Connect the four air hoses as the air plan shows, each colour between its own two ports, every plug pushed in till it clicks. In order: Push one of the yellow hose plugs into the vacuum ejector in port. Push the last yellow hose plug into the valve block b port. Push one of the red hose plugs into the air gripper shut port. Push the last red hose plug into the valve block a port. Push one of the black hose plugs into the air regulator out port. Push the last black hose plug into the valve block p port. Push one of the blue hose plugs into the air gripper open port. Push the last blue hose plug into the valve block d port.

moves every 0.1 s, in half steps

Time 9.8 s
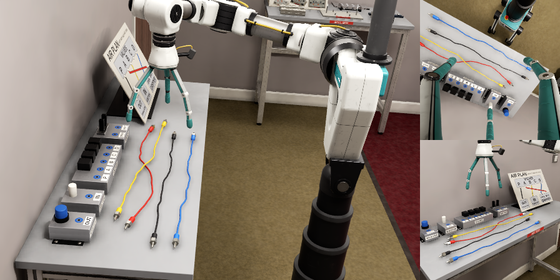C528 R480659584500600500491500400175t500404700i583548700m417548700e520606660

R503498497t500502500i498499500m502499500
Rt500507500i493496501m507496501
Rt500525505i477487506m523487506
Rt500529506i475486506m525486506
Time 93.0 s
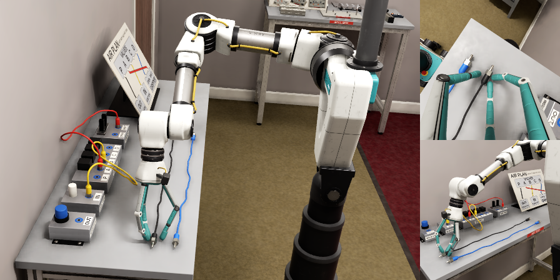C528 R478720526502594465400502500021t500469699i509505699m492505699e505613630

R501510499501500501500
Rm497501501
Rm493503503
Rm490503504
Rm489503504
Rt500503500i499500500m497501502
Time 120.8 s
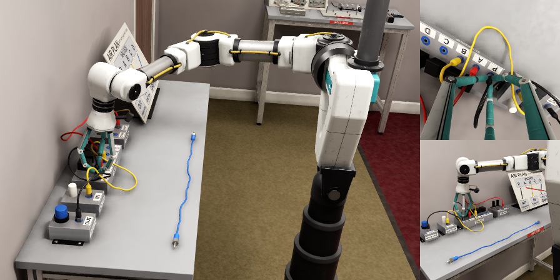C528 R433706580488599500497500400008t500488696i508506698m491505698e509629643

R500546503
hold
hold
R501530504
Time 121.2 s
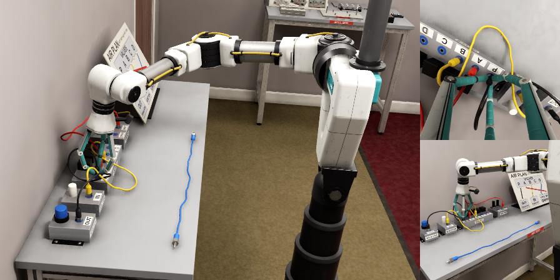C528 R433707580488599500497500400008t500488696i508506697m491505698e509630642

R501512504e500496503
R503500503
R503494503
R503492503
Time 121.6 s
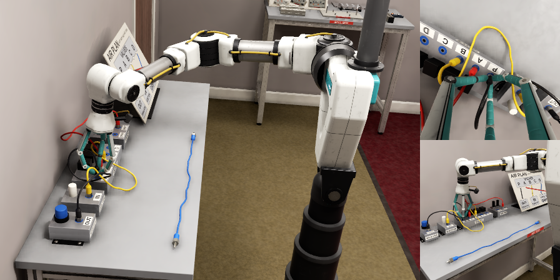C528 R433707580489599500497500400008t500489696i508506698m491505698e509628642

hold
hold
Rt500516494i474484487m526485487
Rt500506498i490494496m510494496
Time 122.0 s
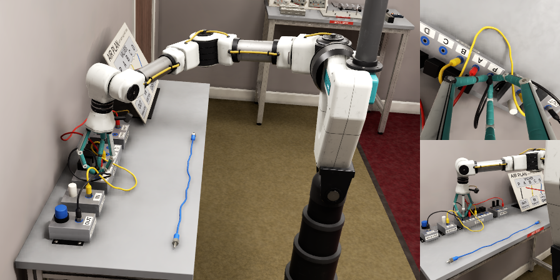C528 R433706580490599500497500400008t500488696i508506698m491505698e509628643

Rt500499500i501500500m499500500
Rt500499500i501500500m499500500
Rt500498500i501500500m499500500
Rt500497500i501500499m499500499
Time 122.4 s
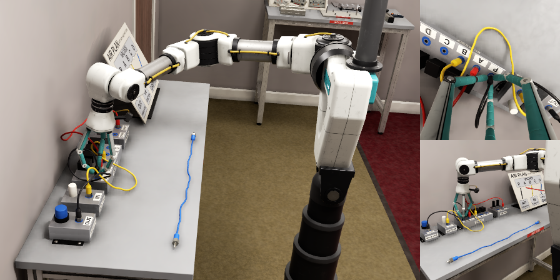C528 R433706581490599501497500400014t500487696i511509698m489507699e509628643

Rt500496500i503500499m497501499
Rt500498500
Rt500501500
Rt500498502i504502501m495503501
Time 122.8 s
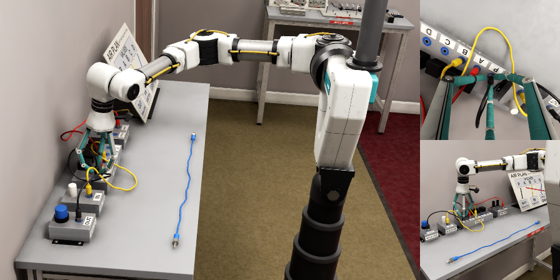C528 R433706581489599501497500400018t500485696i513509698m486508698e509628643

R503496497t500494503i505502501
R504486496t500491503i505502501m496502501
R506468497t500492503i503501501m498501501
R507426499500498500500t500494503
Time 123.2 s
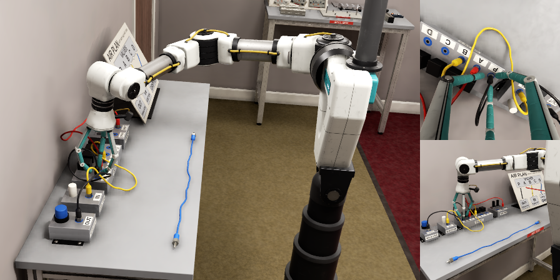C528 R433704581489599501497500400031t500477700i519511699m481511699e509627643

R510384499501492499500t500496501
R518356499506476495500t500501499e499426499
R532352503510460491500t500503498e496416493
R550374514513442485500t500503499
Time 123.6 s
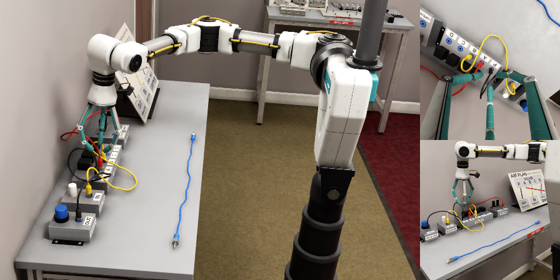C528 R436683581491600502509503400033t500476700i519511699m481511700e509616644

R568404527516432482500
R584436548518424481500t500501500
R593460564519424483500
R602484583519426483500e540460577
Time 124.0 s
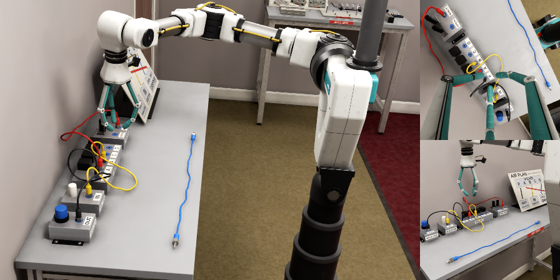C528 R449670589498600510550509414032t500477699i519511699m481511700e511608650

R607500597518430481500e552466593
R607514609516436482500e562470598
R604524611515442484500e567476598
R598534617513448485500e574492600
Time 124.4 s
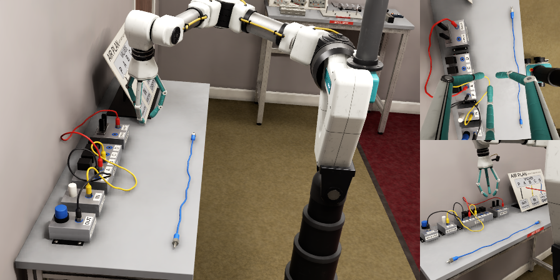C528 R467672608501598520580511441032t500477699i519511699m481511700e521603667

R591534618512452486500e580506600
R588542620511456488500e584520596
R583546622510460491500
R578552621510464491500
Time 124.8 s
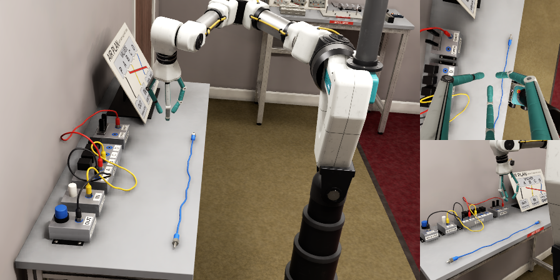C528 R481678626502597526592508463032t500477699i519511699m481511700e536604683

R575554621509466492500
R572562621509470492500
R568570619507472493500e611540569
R561580615507474493500
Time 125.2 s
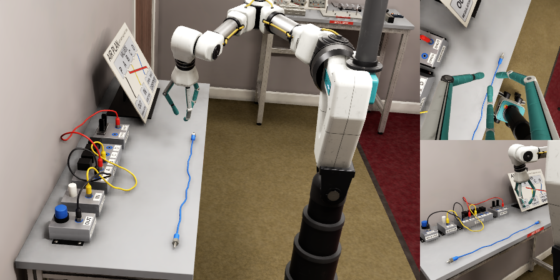C528 R494689651500595531599505484032t500477699i519511699m481511700e554612697

R556590609506478495500
R545594589504482496500
R534592567506488497500
R519578539504492499500
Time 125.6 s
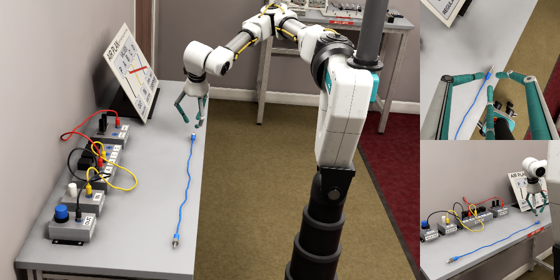C528 R503705668500594533600502496032t500477699i519511699m481511700e569618704

R510562520
R507538507
R504518502
hold
